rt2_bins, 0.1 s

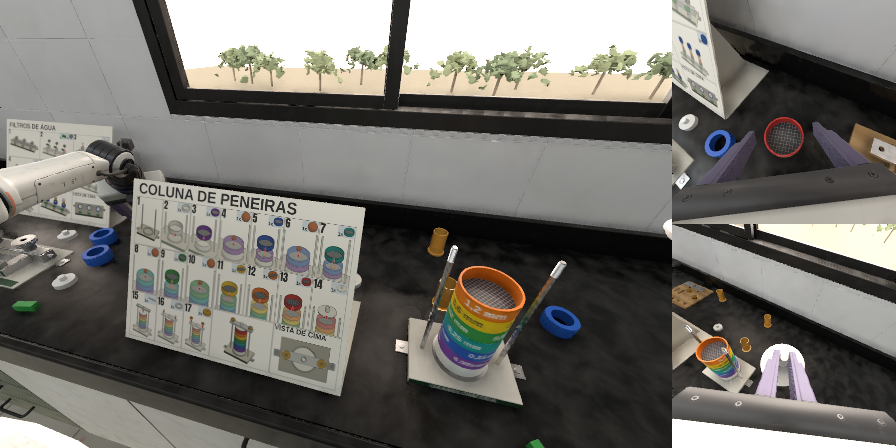R 534 -244 1207, 61 42 -67, 57 -82 0, 16. L 512 783 968, 37 47 -80, 78 -62 0, 105. Base. Head 25 34. Camera 150 38 1366, 75 35 -57, 43 -90 0

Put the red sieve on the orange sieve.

0 128 128 128 128 128 128 233 128 129 127 129 128 128 46 128 128 128 128 128
